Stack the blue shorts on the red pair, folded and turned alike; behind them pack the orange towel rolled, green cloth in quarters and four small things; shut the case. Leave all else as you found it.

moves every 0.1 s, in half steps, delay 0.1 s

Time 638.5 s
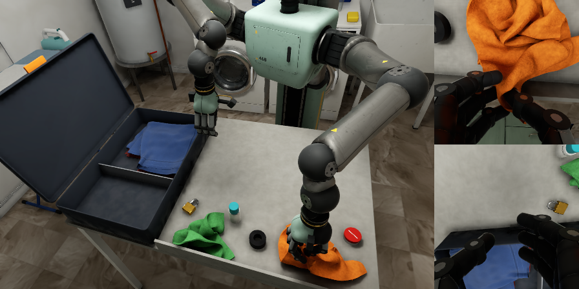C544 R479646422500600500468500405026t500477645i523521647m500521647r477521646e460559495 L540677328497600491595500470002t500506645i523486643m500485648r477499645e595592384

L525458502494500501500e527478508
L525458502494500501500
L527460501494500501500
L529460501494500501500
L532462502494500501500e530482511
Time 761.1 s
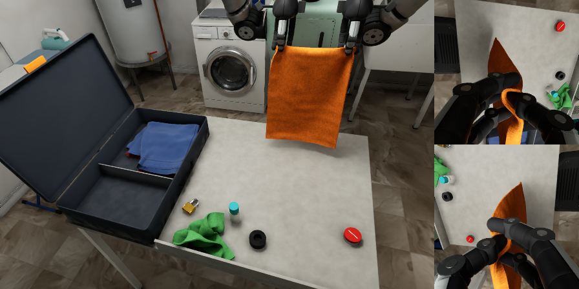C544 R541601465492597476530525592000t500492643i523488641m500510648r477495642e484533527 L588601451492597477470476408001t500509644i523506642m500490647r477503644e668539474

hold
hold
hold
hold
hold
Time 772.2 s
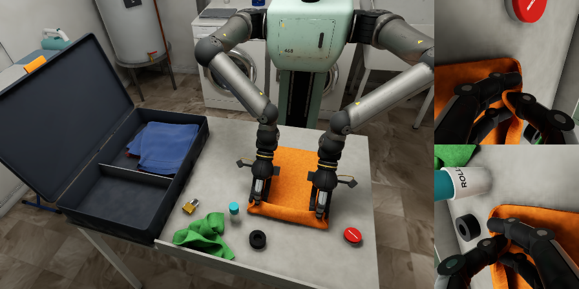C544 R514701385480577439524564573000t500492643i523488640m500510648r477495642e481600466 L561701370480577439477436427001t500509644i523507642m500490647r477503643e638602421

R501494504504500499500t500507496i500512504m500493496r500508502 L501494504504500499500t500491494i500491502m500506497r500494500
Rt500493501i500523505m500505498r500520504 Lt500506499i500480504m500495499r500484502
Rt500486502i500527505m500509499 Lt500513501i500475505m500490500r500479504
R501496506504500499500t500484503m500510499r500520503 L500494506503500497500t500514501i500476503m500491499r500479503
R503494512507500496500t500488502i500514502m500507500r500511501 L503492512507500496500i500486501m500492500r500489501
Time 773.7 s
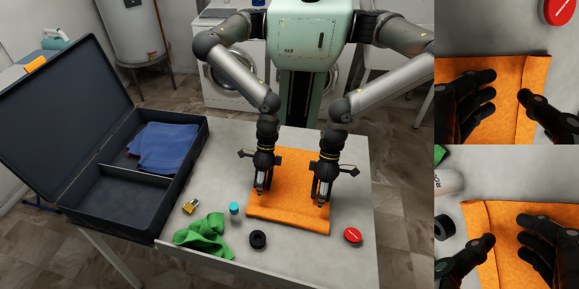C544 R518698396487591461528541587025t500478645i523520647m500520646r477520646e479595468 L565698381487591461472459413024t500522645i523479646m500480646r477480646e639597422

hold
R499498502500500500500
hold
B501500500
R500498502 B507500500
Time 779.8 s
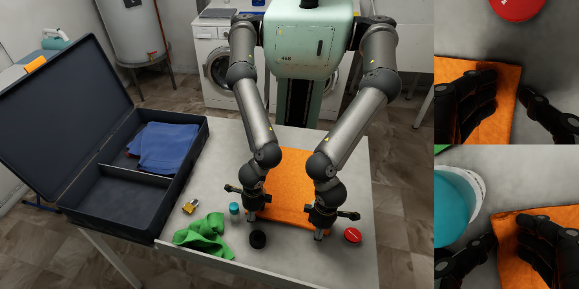C544 R511706377504599512531487594022t500479645i523519646m500519646r477518646e506613442 L559706360504599513469513406024t500522644i523481646m500481646r477481646e597609410

R503502512502500500500t500505500i500496500m500496500r500495500 L505500511502500500500t500496501i500504501m500504501r500504501
R503502512501500498500t500505500i500496500m500496500r500495500 L502500510504500499500t500496500i500504500m500504500r500504500
R503502512504500499500t500505499i500496500r500495500 L502502510t500495500i500505500m500505500r500505500
R501502512t500506499i500496500m500496500r500496500 L502502510502500500500t500494500i500505500m500505500r500505500
R503500512502500500500i500496500m500496500r500496500 L505500511504500499500
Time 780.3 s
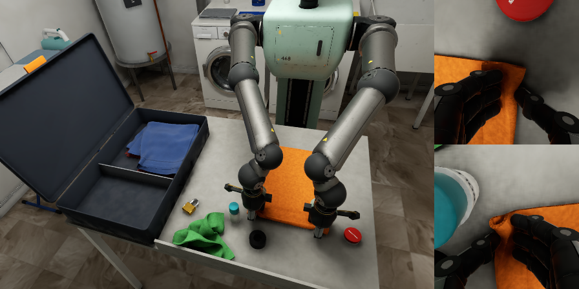C544 R511706379505599515531484594012t500485645i523513646m500514646r477512646e508613442 L559706362505599515469516406013t500518645i523488646m500486647r477487646e596609410

R501502512501500498500t500505500i500496500r500496500e496500501 L505502511t500494499i500505500m500505500r500505500
R501502510502500500500t500505500i500496500m500496500r500496500e500496500 L502502510t500493499i500505500m500506499r500505500
R501502510502500500500t500505500i500496500m500496500r500496500e500498500 Lt500498499i500505500m500506499r500505500
Rt500505500i500495500m500496500r500495500e502504500 L504502507502500500500i500505500m500507499r500506500
R500502506t500501499i500495500m500495500r500495500 Li500506499r500506499
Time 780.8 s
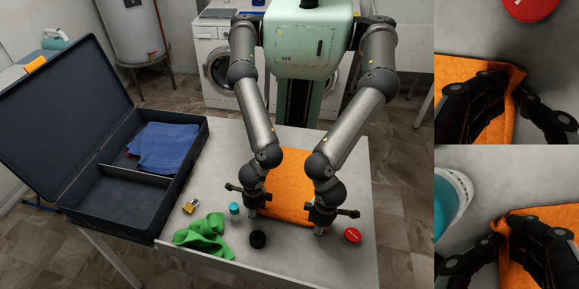C544 R512705380506598517530482594005t500488646i523509647m500511647r477507647e507612442 L560705363505598517469517406007t500515646i523493647m500490647r477492647e596609410

Ri500495500m500494500r500495500 L501504506i500506499m500506499r500507499
Rt500501499i500494499m500493499r500494499 Lm500507499
Ri500493499m500493499r500494499 Lt500497499m500507499
Rt500504499i500497499m500497499r500497499 Lt500495498i500502499m500503498r500503498
Rt500515493i500493496m500492496r500492496 Lt500485494i500507497m500508496r500508496
Rt500525488i500488494m500486494r500487494 Lt500475488i500512494m500513493r500512494
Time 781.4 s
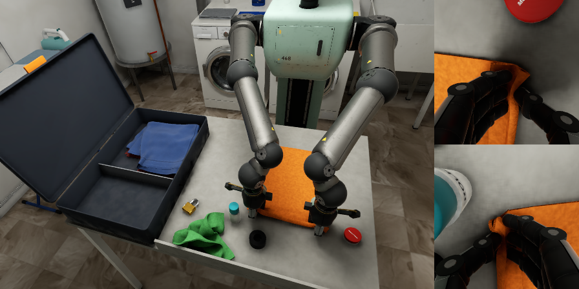C544 R512705380506598517530482594005t500486646i523504648m500508648r477504648e507611442 L560705363505598517469518407005t500517646i523497647m500494648r477496647e595610410

Rt500529484i500486493m500483492r500485492 Lt500472485i500514493m500516492r500514493
hold
hold
Li500507496
R498504507499502502500 L503502505498500499500
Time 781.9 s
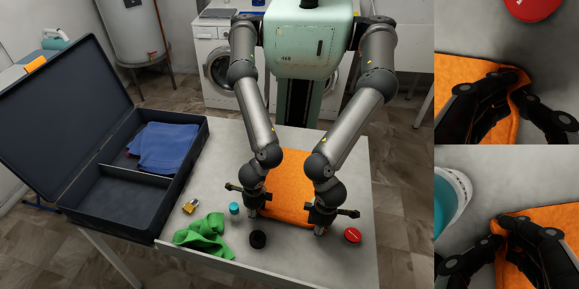C544 R512705380506598517530482594003t500488645i523500645m500509648r477501646e507611442 L560706363505598517469518407002t500513644i523504644m500493647r477500645e595610410

R496500509491502504500 L504498507488500503500
R499492511481500507500 L504492507481500505500
R501486510477500508500 L504484509479500507500
R501482510477500508500 L504482509477500508500
R499484513477500506500 L507482511477498508500
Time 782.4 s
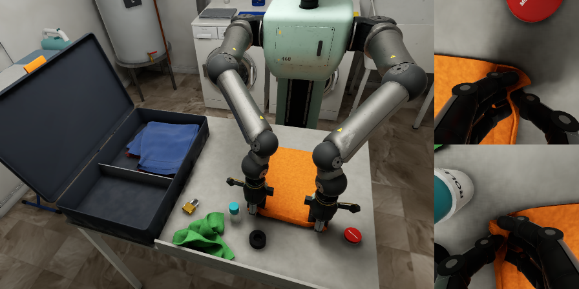C544 R512704381501600504531496595003t500488645i523498644m500509647r477500645e492605444 L560704364501600504468505405002t500513644i523504643m500493647r477501645e609605407

R501486512477500506500 L507484511477498506500
R502486514479502507500 L505486511477500506500
R502486514479502507500 L505486513477500508500
R503488518479500507500 L506486517477500508500
R503488520477500506500 L509486518477500508500
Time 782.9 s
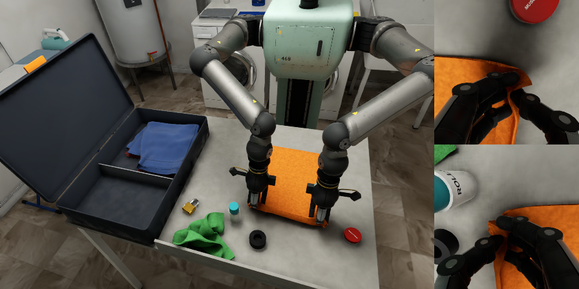C544 R513700383494599484530517594003t500488645i523497644m500508647r477500645e478600450 L560700366495599484469483406002t500513644i523505643m500493647r477502645e626600406

R504488522477500506500 L507488519479500507500
R503490520481500505500 L507490519481498505500
R501496512 L505494511488498503500
R499498504496502501500
R499500502
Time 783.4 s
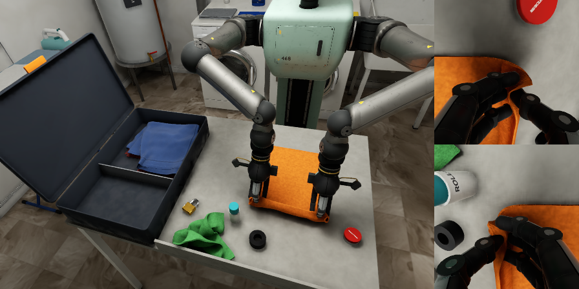C544 R514698386490595469529532590003t500488645i523497644m500508647r477500645e472597454 L562698370490595469471467410002t500513644i523505643m500494646r477502645e634599406

hold
hold
R500494508493500504500 L504494507490500502500
R501490512483500506500 L505490511483500506500
R504492515479500507500 L506490515479500507500e519496503
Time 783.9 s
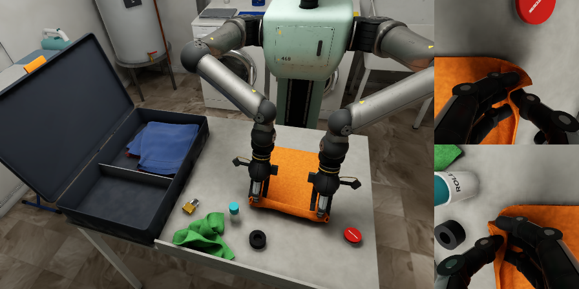C544 R514697387489593465529536589003t500488646i523497644m500508647r477500645e471597454 L562697370489593465471463412002t500513644i523505643m500494646r477502645e636599406

R504494517479500505500 L506494515479500505500
R503498518477500506500 L506500517479500505500
R503502520477500508500 L507502521479500507500
R506506523479500507500 L508504525479500507500
R507508527481500507500 L511508526479500505500
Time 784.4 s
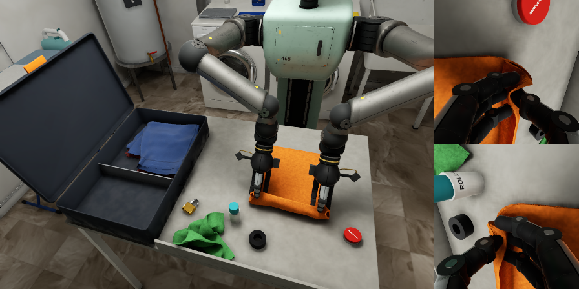C544 R515697391483583447526555579003t500488646i523496643m500508647r477499645e470597455 L563697374483584448474445420002t500513644i523505643m500494646r477502644e640599407

R505510526485502504500e514508490 L509512527483500504500
R504512524488502503500 L506512523489500505500
R505514521490500502500 L507514521490498502500
R505516519492500502500 L509514518492498502500
R503510512 L505508513
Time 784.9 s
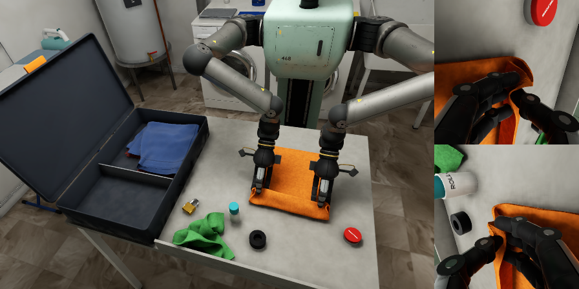C544 R517700396480576438524565572003t500488646i523496643m500508647r477499645e472599453 L565700380480576438476435428002t500513645i523505643m500494646r477502644e641603407

R500502506m500484493 L501502506
hold
hold
hold
R499496502502500500500t500527485i500495497r500490495 L500496502502500500500t500475487m500515494
R499494504504500499500t500519490i500502500m500491496r500497498 L503494503504500499500t500483491i500498500m500508496r500501498
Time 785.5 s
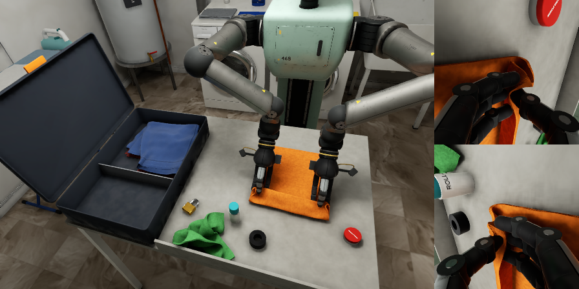C544 R517701397480575437524566571003t500488646i523496643m500508647r477499645e473601452 L565701381480575438477434428002t500513645i523505643m500494646r477502644e641604407

Rt500503497i500515503m500503499r500511501 Lt500497497i500484503m500495499r500487501
R501498504502500500500t500491499i500519503m500512500r500518501 L500496502t500508500i500478503m500486500r500478502
R501496506506500499500t500488500i500518502m500513500r500520501 L501494504505500497500t500510501i500481502m500486501r500479502
R502494510510500498500t500487500i500516501m500512500r500516500 L501492510511500495500t500512502i500484502m500488501r500485502
R504494517514500497500t500493500i500509500m500505500r500508500 L503494518512500497500t500506501i500491501m500495501r500494501
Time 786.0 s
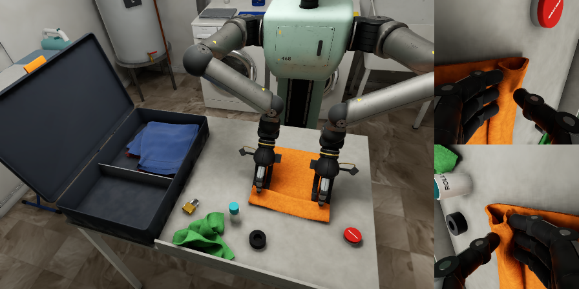C544 R517700398481578441524563574020t500481645i523514646m500519646r477517646e473600453 L566700382481578441476438426019t500519644i523485646m500482646r477482646e641603407

R508496523513500495500t500498500i500505500m500501500r500502500 L506498523512500497500i500496501m500499500
R509498529513500495500 L509498527514500497500i500499500
R509498529514500497500 L509496529513500495500e496486501
R509492527515500496500 L507490527515500494500
R505486521519500493500 L505484521519500493500
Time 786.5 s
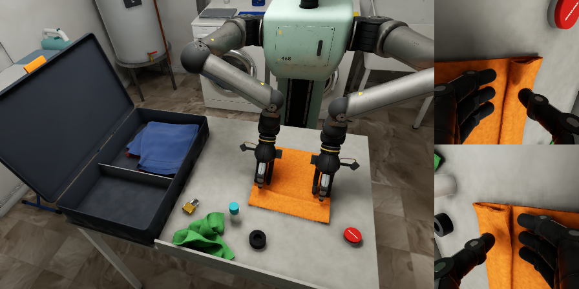C544 R519700404484586451526552581027t500477645i523521646m500522646r477521646e471598454 L568700388484586451473448419026t500523645i523479647m500479647r477478647e642601407

R503480514523500492500 L503480514523500492500
R501476506523500492500 L501478506523500492500
R500484502515500496500 L501486504515500496500
L500494502
hold
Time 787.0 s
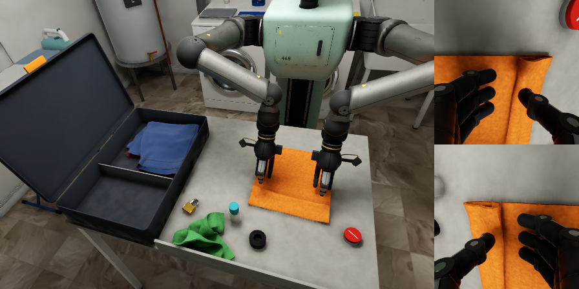C544 R520696407489593466529536589027t500477645i523521646m500521646r477521646e468595456 L569696391488593466471464411026t500523645i523479647m500479647r477478647e643596408

hold
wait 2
R500500500 L500498502
R500500498
R500500498
hold
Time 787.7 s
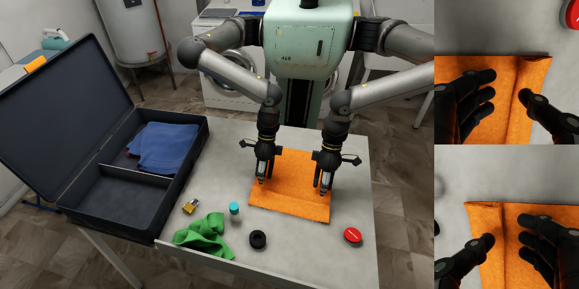C544 R520696406489593466528536589027t500477645i523521646m500521646r477521646e468595456 L569696390488593466471464411026t500523645i523479647m500479647r477478647e643596408

hold
R500498502t500499500i500501500m500501500r500501500 L498498500
R499498494504500499500t500495500i500504500m500504500r500505500 L497498495505498497500t500504500i500496500m500496500r500497500
R496498485509500496500t500492500i500508500m500508500r500508500 L493498487511500495500t500507500i500492500m500493500r500493500
R495498479513502495500t500489500i500510500m500510500r500510500 L491498482513500495500t500510500i500490500m500490500r500490500
R495500479515502494500t500488500i500512500m500511500r500511500 L489500482514500497500t500511500i500489500m500489500r500489500
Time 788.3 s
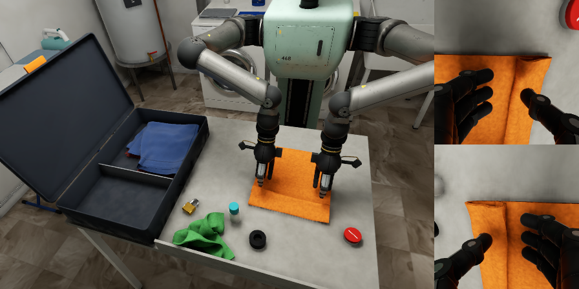C544 R520696404490595470529531590036t500472645i523526646m500526646r477526646e468595456 L568696388491595471470469410034t500527645i523475647m500475647r477475647e641596408

R496500478515500496500t500488500i500512500m500512500r500512500 L491500482514500497500t500512500i500488500m500488500r500488500
R495498481514500497500t500488500i500512500m500512500r500512500 L491498482515500496500t500513500i500488500m500488500r500488500
R495498481513500495500t500488500i500511500m500512500r500512500 L491498482515500494500t500513500i500488500m500488500r500488500
R493500481515500494500m500508500r500508500 L491500482515500494500i500491500m500491500
R493500481515500496500 L491500482515500494500
